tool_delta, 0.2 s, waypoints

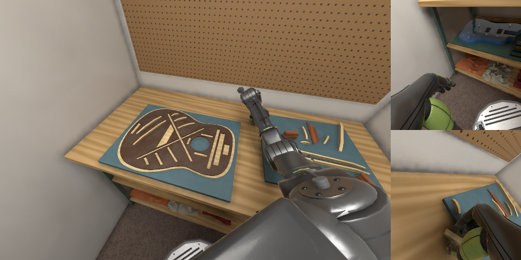R 336 559 609, 0 100 0, 95 0 30, 9, tips 15 30 124, 16 64 125, 6 44 74, -10 40 66, -21 39 60. L -254 661 -76, 37 92 11, 59 -14 -80, 96, tips 15 12 123, 21 -106 124, 4 -106 125, -13 -107 122, -28 -104 102. Base. Head -29 46. Camera 1434, 0 72 70, 100 0 0

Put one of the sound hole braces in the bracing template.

R500499499499500499494t500505500i500497501m500499499r500500499l500500499 L499500500t500500500 B500500500 E501500
